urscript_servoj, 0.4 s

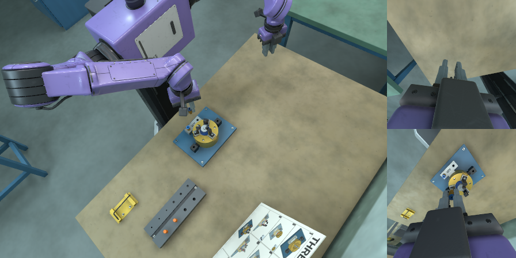R joints 149 35 46 131 -33 -74 -58, 355 -121 203, 1 0 -100, 55 83 0, 14. L joints 160 53 9 126 -49 -70 32, 401 309 131, 0 0 -100, -46 -89 0, 20. Torso joints 789. Base. Camera 715 -342 898, -38 22 -90, 74 66 -15
servoj([2.6040, 0.6086, 0.8086, 2.2815, -0.5760, -1.2897, -1.0067]) # right
rq_move(218) # right
servoj([2.7947, 0.9273, 0.1544, 2.2054, -0.8482, -1.2161, 0.5504]) # left
rq_move(200) # left
set_torso([0.789])
set_base([0.000, 0.000, 0.0000])

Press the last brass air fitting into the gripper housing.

servoj([2.5136, 0.4734, 0.8398, 2.3225, -0.6983, -1.1125, -0.9631]) # right
rq_move(255) # right
servoj([2.7941, 0.9265, 0.1560, 2.2057, -0.8477, -1.2153, 0.5512]) # left
